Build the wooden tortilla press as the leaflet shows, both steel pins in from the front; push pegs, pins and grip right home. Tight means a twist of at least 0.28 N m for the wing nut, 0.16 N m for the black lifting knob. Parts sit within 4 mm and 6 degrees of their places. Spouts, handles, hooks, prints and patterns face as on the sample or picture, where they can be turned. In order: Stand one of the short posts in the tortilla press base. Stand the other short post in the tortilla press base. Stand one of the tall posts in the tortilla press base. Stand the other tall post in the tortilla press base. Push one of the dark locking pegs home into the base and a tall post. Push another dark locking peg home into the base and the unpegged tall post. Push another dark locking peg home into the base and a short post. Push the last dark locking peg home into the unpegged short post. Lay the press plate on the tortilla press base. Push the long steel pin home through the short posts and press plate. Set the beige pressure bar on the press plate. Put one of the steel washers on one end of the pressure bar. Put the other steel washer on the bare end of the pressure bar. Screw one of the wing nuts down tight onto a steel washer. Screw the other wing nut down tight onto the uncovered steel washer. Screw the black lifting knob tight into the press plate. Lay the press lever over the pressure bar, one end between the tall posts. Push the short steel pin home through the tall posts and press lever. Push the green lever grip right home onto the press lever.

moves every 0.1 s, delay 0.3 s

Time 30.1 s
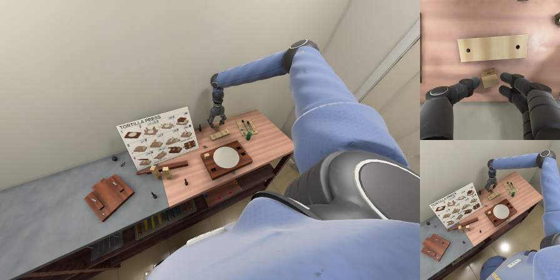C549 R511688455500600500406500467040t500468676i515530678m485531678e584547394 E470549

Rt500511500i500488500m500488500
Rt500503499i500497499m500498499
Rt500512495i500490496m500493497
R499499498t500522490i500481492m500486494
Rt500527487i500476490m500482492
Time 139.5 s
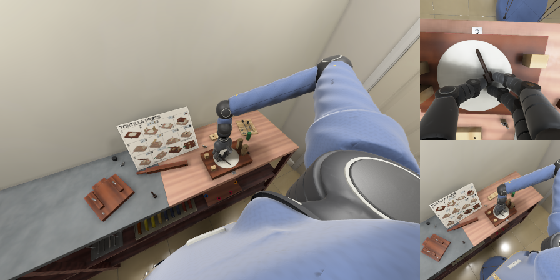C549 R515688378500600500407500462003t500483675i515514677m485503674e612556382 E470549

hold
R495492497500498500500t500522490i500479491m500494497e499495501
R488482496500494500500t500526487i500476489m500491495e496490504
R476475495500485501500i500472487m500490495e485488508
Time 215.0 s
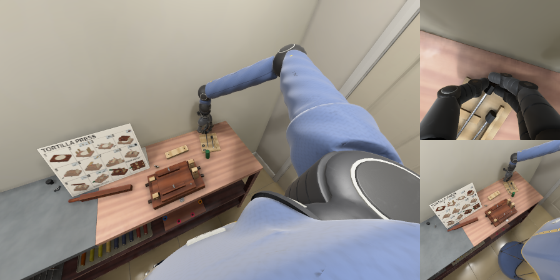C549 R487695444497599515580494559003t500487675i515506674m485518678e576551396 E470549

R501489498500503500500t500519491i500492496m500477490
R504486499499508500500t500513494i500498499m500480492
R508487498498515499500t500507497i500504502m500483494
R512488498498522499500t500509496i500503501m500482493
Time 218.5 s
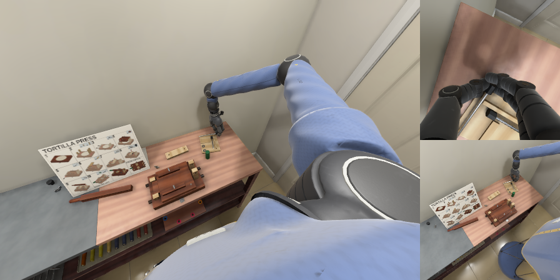C549 R512696443516599503565492425000t500488675i515499672m485518679e583560394 E470549

Rt500497499i500504500m500503499
Rt500494500i500512503m500504499
Rt500494501i500514505m500501500
Ri500513505m500498500
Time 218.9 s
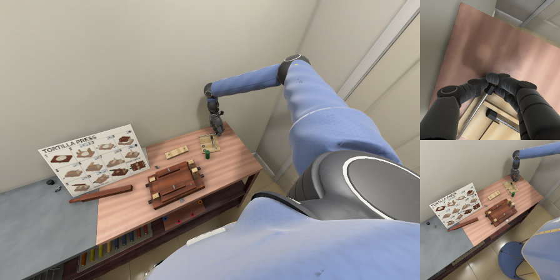C549 R512696443516599503565492425004t500485675i515502672m485522679e583560394 E470549

Rt500497501i500509503
hold
R500494498i500503501
R500488498
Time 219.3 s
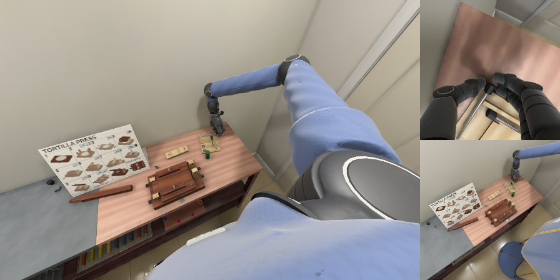C549 R512696443516599503565492425018t500479676i515516677m485522678e583560394 E470549

R500485498
R500486498i500501500
R500491499
R499495499
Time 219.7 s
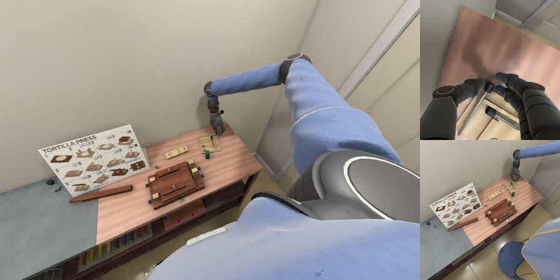C549 R512693442515599503565492425020t500478676i515520678m485521678e583558393 E470549

R499498499
hold
Rt500499500i500501500m500501500
R501500498499501504500
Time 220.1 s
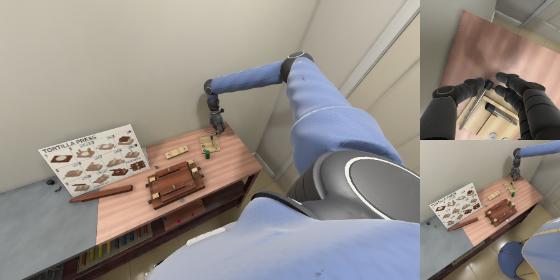C549 R512690442515599503565492425021t500478676i515521678m485521678e584557393 E470549

R503503498499501508500
R505506498498501509500
R504508498498501510500
R501509498499500507500
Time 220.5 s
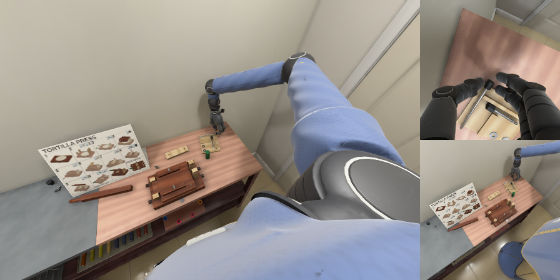C549 R513691442512599502565494424022t500477676i515521678m485522678e586557393 E470549

R501508499500500503500t500502500i500497500m500497500
R498505498t500504499i500496499m500496499
R497502497t500501500i500498500m500498500
Rt500506498i500495498m500495498
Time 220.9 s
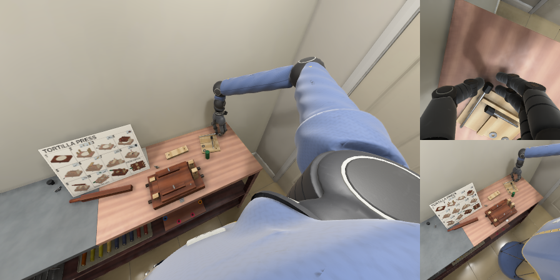C549 R513695442501600500565500424022t500477676i515522678m485522678e594560389 E470549

Rt500500501i500500501m500499500
R500498499t500504499i500497499m500496499
Rt500513494i500490496m500489496
Rt500525488i500480492m500480492
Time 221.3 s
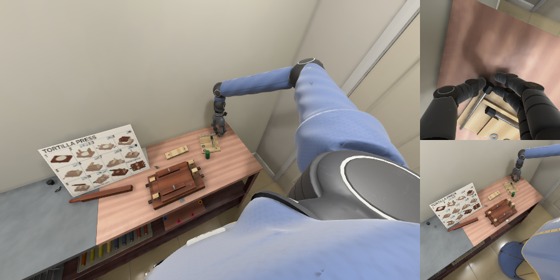C549 R513697442500600500565500424014t500481675i515517677m485518677e595561389 E470549

Rt500525487i500481491m500478490
Rt500522490i500487495m500475490
Rm500472488
hold
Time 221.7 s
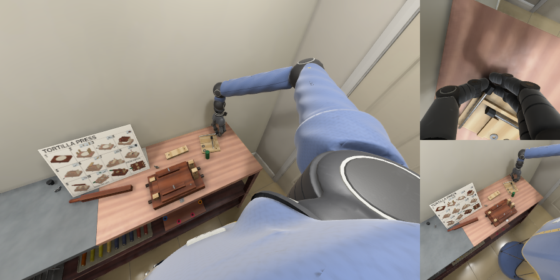C549 R513697442500600500565500424001t500488673i515504672m485518678e594561389 E470549

Ri500494497m500470487
hold
R499494497
R498484494500501500500
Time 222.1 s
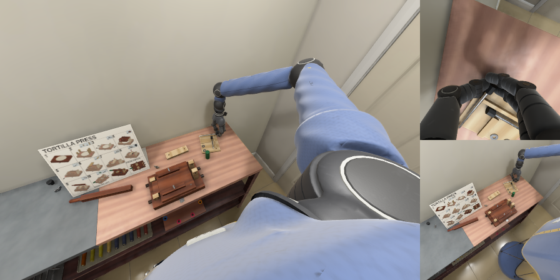C549 R513697442500600500565500424000t500489674i515500671m485519678e594561389 E470549

R496476487500503501500
R490472474500505501500e509491497
R486471463500508501500e509489497
R483471457499509501500
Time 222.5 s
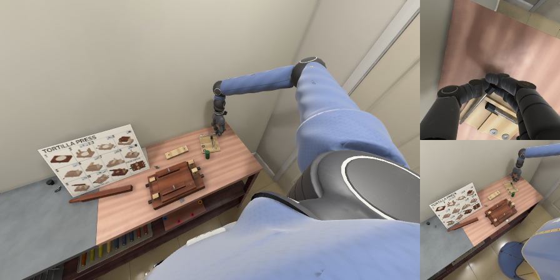C549 R513694441500600500564500423000t500488674i515500671m485518678e595560389 E470549

R482472455499510501500
R482472456499510501500i500494497m500469486
R482472455498509501500
R482472454498510501500
